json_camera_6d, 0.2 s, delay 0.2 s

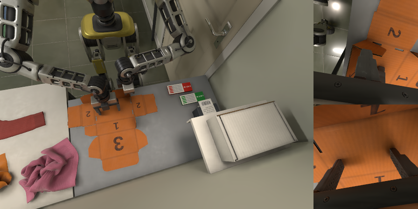R -254 33 751, -5 54 84, 96 -22 19, 90. L -148 -72 734, -12 34 93, 26 92 -30, 0. Base. Camera 757, 11 -34 -93
{"right": {"position": [-0.254, 0.033, 0.751], "rotation": [-0.284, -0.815, 0.505, 0.958, -0.216, 0.190], "gripper": 0.090}, "left": {"position": [-0.148, -0.072, 0.734], "rotation": [0.958, -0.211, 0.195, 0.264, 0.916, -0.302], "gripper": 0.000}, "base": [0.000, 0.000, 0.000]}

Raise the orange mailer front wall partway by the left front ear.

{"right": {"position": [-0.258, 0.034, 0.763], "rotation": [-0.293, -0.821, 0.490, 0.955, -0.223, 0.197], "gripper": 0.090}, "left": {"position": [-0.136, -0.057, 0.705], "rotation": [0.956, -0.221, 0.192, 0.271, 0.917, -0.293], "gripper": 0.027}, "base": [0.000, 0.000, 0.000]}
